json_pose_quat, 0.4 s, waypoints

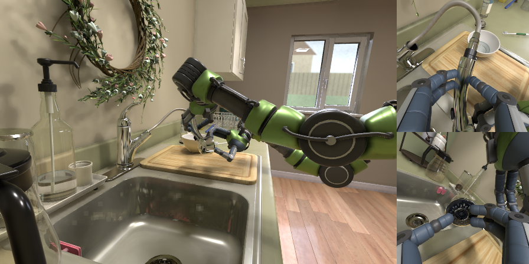R 741 -18 304, 61 79 -5, 62 -44 65, 25, tips 0 -23 128, 12 19 130, -12 18 130. L 817 -61 353, 47 -53 -71, -75 -66 0, 20, tips 0 19 145, 12 -17 146, -12 -19 146. Camera 538 607 468, 36 -91 -18, -93 -37 4
{"right": {"position": [0.741, -0.018, 0.304], "rotation": [0.072, -0.498, -0.525, -0.687], "gripper": 0.025, "thumb": [0.000, -0.023, 0.128], "index": [0.012, 0.019, 0.130], "middle": [-0.012, 0.018, 0.130]}, "left": {"position": [0.817, -0.061, 0.353], "rotation": [0.155, 0.843, -0.379, 0.348], "gripper": 0.020, "thumb": [0.000, 0.019, 0.145], "index": [0.012, -0.017, 0.146], "middle": [-0.012, -0.019, 0.146]}}

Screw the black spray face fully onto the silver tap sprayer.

{"right": {"position": [0.737, -0.020, 0.305], "rotation": [0.076, -0.498, -0.528, -0.684], "thumb": [0.000, -0.024, 0.128], "index": [0.012, 0.020, 0.131], "middle": [-0.012, 0.019, 0.131]}, "left": {"position": [0.817, -0.063, 0.356], "rotation": [0.158, 0.847, -0.367, 0.351], "gripper": 0.006, "thumb": [0.000, -0.010, 0.130], "index": [0.012, 0.007, 0.135], "middle": [-0.012, 0.010, 0.131]}}
